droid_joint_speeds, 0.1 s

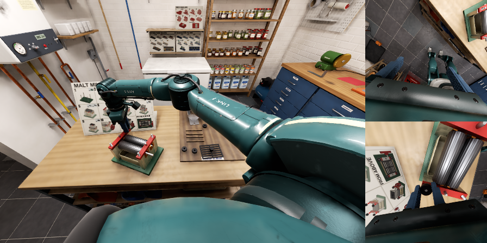R joints 87 1 -99 43 -85 82 153, 595 -31 134, 0 0 -100, -93 37 0, 27. L joints 128 70 -93 127 121 -107 62, 298 271 367, 0 0 -100, 0 -100 0, 110. Torso joints 485. Base. Head -32 43. Camera 100 -44 559, 62 -39 -68, -53 -85 0

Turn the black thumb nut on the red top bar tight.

[-0.01, -0.04, 0.00, -0.10, 0.01, 0.02, -0.02, 0.67, -0.01, 0.00, 0.00, -0.01, -0.01, 0.00, -0.01, 0.00, 0.000, 0.000, 0.000, 0.00, 0.00, 0.00]
